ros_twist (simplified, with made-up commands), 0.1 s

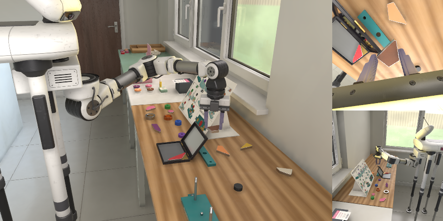R 712 -158 154, 0 0 -100, 85 -53 0, 45. Base. Camera 205 -1015 617, 31 87 -38, 94 -34 0

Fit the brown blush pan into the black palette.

twist: {linear: {x: -0.199, y: 0.202, z: -0.017}, angular: {x: 0.01, y: 0.00, z: -0.22}}
gripper: {position: 0.041}
cmd_vel: {linear: {x: 0.000, y: 0.000}, angular: {z: 0.00}}
